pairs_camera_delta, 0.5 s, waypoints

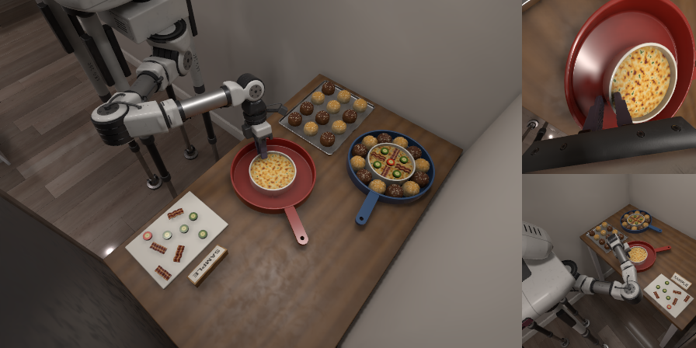R 4 -68 979, 15 76 63, 41 53 -74, 20. Camera 830, 0 -54 -84

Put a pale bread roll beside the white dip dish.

position x=+32 y=-55 z=-10 rotation rx=+2.9 ry=-5.6 rz=-6.0 grip=+42
